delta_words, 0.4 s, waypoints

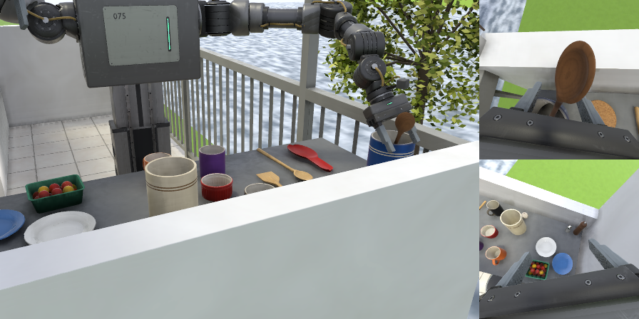R -516 66 926, 32 76 -57, -58 -31 -75, 110. L 426 386 1015, 37 78 -51, -92 22 -33, 66. Camera 1396, 0 39 92, 100 0 0

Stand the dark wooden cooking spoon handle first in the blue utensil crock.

R right 0 L left 7 up 14 away 9
